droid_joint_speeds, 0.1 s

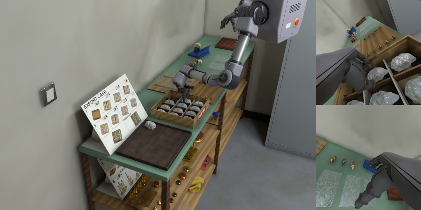R joints -47 140 122 8 -28 133, 507 -299 345, 0 0 -100, 100 0 0, 96, tips 15 -12 123, 26 105 124, 5 106 125, -16 106 122, -40 102 103. L joints -12 31 97 69 -65 -70, 359 328 58, 5 -8 -100, -45 89 -9, 20, tips 14 -22 124, 23 -71 126, 5 -44 66, -12 -42 59, -27 -39 53. Torso joints 670. Base. Camera -817 1705 1081, 62 -59 -51, -69 -72 0

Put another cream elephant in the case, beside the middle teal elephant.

[0.00, 0.00, 0.00, 0.00, 0.00, 0.00, 0.00, 0.000, 0.000, 0.000, 0.000, 0.000, 0.000, 0.000, 0.000, 0.000, 0.000, 0.000, 0.000, 0.000, 0.000, 0.000, 0.00, 0.00, 0.00, 0.00, 0.00, 0.00, 0.78, 0.009, 0.009, 0.001, 0.000, 0.000, 0.000, 0.000, 0.008, 0.029, 0.001, 0.010, 0.037, -0.008, -0.004, 0.016, 0.000, 0.000, 0.000, 0.00]
